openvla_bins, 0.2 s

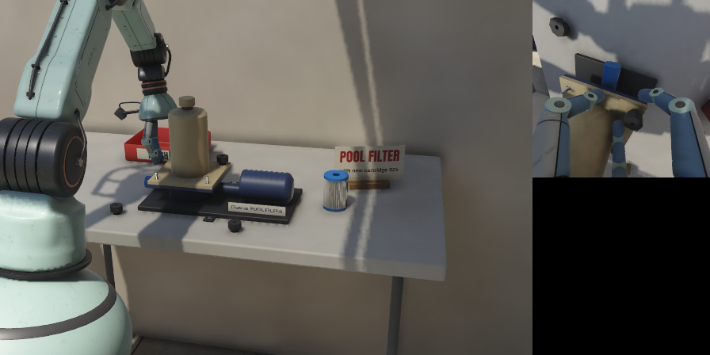R -241 -51 1558, 13 98 16, 48 -21 85, 57, tips 0 -36 146, 31 18 146, -35 14 147. Base. Camera 1389, -1 -93 -38

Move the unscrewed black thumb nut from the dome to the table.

135 124 134 137 132 134 101 128 128 128 128 128 128 130 129 128 128 128 128
